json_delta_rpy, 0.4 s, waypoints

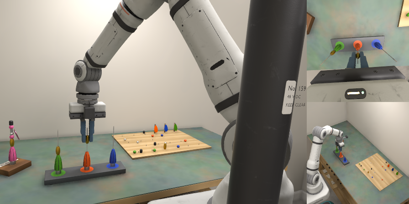R 482 291 133, 0 0 -100, 9 -100 0, 12. Base. Camera -245 342 376, 92 -36 -15, -35 -93 6

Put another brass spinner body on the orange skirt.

{"arm": {"position": {"x": -0.3, "y": 0.5, "z": -28.1}, "rotation": {"roll": 0.1, "pitch": -0.1, "yaw": 0.0}, "grip": 0.00}, "base": {"forward": 0.2, "left": 0.0, "turn_left": 0.0}}
